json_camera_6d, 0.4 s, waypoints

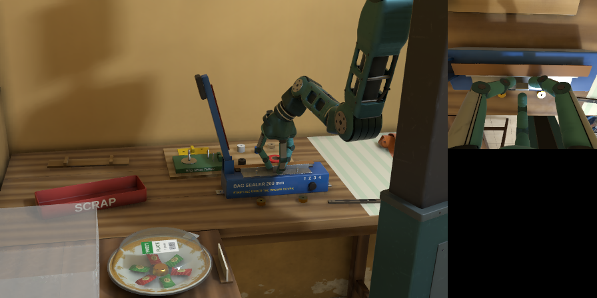R 151 46 1801, -1 91 41, 95 14 -29, 28, tips 0 -22 153, 19 11 153, -19 11 153. Base. Camera 834, 1 -92 -39
{"arm": {"position": [0.151, 0.046, 1.801], "rotation": [0.320, -0.385, 0.866, 0.947, 0.138, -0.289], "gripper": 0.028, "thumb": [0.000, -0.022, 0.153], "index": [0.019, 0.011, 0.153], "middle": [-0.019, 0.011, 0.153]}, "base": [0.000, 0.000, 0.000]}

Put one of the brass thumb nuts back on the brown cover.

{"arm": {"position": [0.169, 0.031, 1.778], "rotation": [0.324, -0.382, 0.865, 0.946, 0.141, -0.292], "gripper": 0.026, "thumb": [0.000, -0.022, 0.153], "index": [0.018, 0.011, 0.153], "middle": [-0.019, 0.011, 0.153]}, "base": [0.000, 0.000, 0.000]}
